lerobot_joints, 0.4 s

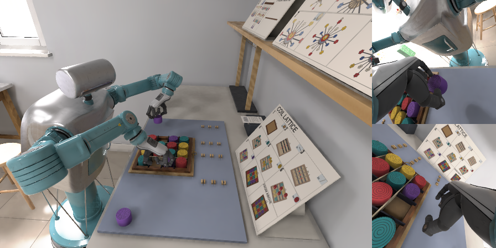R joints 152 51 -111 131 77 -76 85, 532 -187 73, 1 0 -100, 100 -5 1, 33, tips 16 14 109, 16 80 110, 6 44 74. L joints 117 47 -73 105 134 -95 -65, 451 160 94, 0 0 -100, 68 73 0, 24, tips 16 -20 106, 17 -75 108, 7 -43 65. Torso joints 72. Base. Camera 690 -771 616, -8 86 -51, 100 10 1
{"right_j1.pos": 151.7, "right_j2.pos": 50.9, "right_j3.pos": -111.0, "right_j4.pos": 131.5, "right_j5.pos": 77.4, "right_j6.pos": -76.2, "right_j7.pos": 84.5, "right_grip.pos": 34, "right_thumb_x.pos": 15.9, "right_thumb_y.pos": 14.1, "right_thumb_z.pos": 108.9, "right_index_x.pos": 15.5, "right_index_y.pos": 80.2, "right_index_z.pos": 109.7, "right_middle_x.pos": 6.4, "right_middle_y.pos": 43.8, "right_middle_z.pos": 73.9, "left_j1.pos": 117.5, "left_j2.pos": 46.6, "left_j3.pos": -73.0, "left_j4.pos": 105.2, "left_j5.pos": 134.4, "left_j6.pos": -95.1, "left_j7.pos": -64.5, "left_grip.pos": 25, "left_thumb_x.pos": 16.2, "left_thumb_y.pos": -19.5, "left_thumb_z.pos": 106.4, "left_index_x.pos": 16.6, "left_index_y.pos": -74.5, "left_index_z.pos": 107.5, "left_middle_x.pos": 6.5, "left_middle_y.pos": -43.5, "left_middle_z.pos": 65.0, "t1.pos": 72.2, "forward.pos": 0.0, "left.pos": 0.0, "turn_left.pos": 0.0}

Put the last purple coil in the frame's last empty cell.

{"right_j1.pos": 148.6, "right_j2.pos": 71.4, "right_j3.pos": -107.3, "right_j4.pos": 131.2, "right_j5.pos": 87.7, "right_j6.pos": -65.0, "right_j7.pos": 38.4, "right_grip.pos": 34, "right_thumb_x.pos": 16.1, "right_thumb_y.pos": 14.7, "right_thumb_z.pos": 108.5, "right_index_x.pos": 15.4, "right_index_y.pos": 80.3, "right_index_z.pos": 109.8, "right_middle_x.pos": 6.4, "right_middle_y.pos": 43.6, "right_middle_z.pos": 73.6, "left_j1.pos": 119.0, "left_j2.pos": 29.7, "left_j3.pos": -76.3, "left_j4.pos": 92.8, "left_j5.pos": 130.7, "left_j6.pos": -90.7, "left_j7.pos": -62.7, "left_grip.pos": 10, "left_thumb_x.pos": 16.7, "left_thumb_y.pos": -25.0, "left_thumb_z.pos": 105.3, "left_index_x.pos": 16.9, "left_index_y.pos": -69.3, "left_index_z.pos": 106.0, "left_middle_x.pos": 6.5, "left_middle_y.pos": -44.8, "left_middle_z.pos": 63.5, "t1.pos": 72.3, "forward.pos": 0.0, "left.pos": 0.0, "turn_left.pos": 0.0}
